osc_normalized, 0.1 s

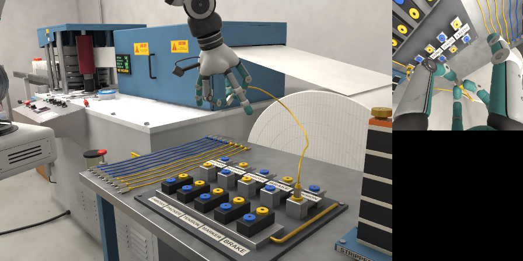R 481 -388 1040, 34 -13 -93, 87 -33 36, 21, tips 0 -18 132, 89 -29 145, 11 14 132, -12 15 132, -99 -32 141. Base. Camera -289 -756 1189, 82 50 -26, 51 -86 -3

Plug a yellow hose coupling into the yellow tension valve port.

[-0.084, -0.021, -0.007, -0.005, -0.039, 0.139, 0.92, 0.000, 0.000, 0.000, 0.000, 0.000, 0.000, 0.000, 0.000, 0.000, 0.007, 0.001, 0.001, 0.000, 0.000, 0.000, 0.000, 0.000, 0.000]
